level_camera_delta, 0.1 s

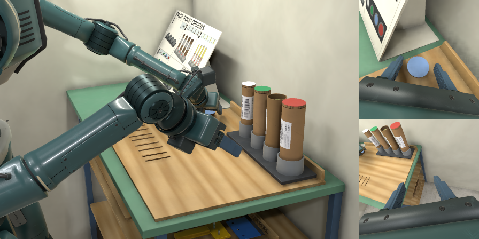R 61 413 869, 56 64 53, 70 -1 -71, 67. L 72 625 1573, 25 62 74, 95 -1 -30, 72. Base. Camera 656, -1 38 92, 100 3 0

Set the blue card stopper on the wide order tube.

R500500500 L500500501500500500471
